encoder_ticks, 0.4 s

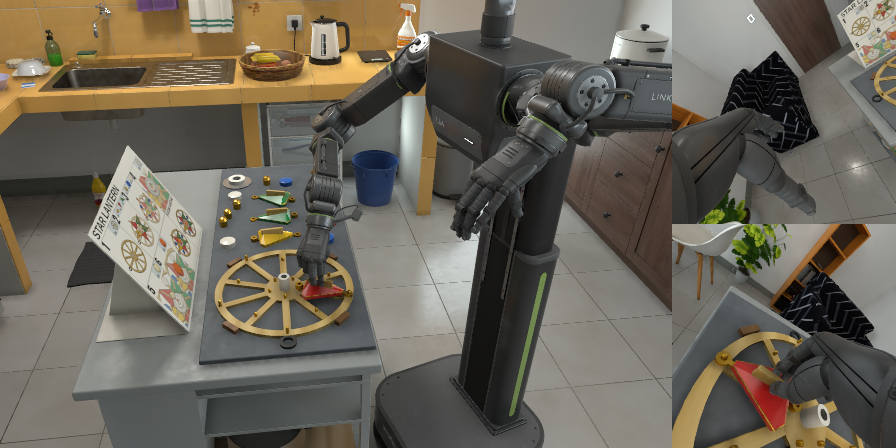R joints 45 31 -78 101 36 -47 21, 456 12 57, 4 5 -100, 61 79 6, 3, tips 13 31 105, 20 46 106, 6 47 105, -8 36 47, -19 35 42. L joints 56 119 -39 124 105 -61 16, 358 432 426, 0 0 -100, -100 0 0, 81, tips 13 10 103, 18 -89 104, 3 -90 105, -11 -90 102, -24 -88 86. Torso joints 853. Base. Camera 810 972 830, -33 -79 -52, -92 38 0
2557,2397,1165,3202,2460,1518,2291,3,13,31,105,20,46,106,6,47,105,-8,36,47,-19,35,42,2680,3401,1607,3462,3242,1352,2231,81,13,10,103,18,-89,104,3,-90,105,-11,-90,102,-24,-88,86,853,0,0,2048

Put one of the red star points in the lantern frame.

2552,2394,1163,3192,2457,1527,2288,0,15,38,102,20,42,105,5,46,104,-8,35,47,-18,35,43,2680,3401,1607,3462,3242,1352,2232,81,13,10,103,18,-89,104,3,-90,105,-11,-90,102,-24,-88,86,853,0,0,2048
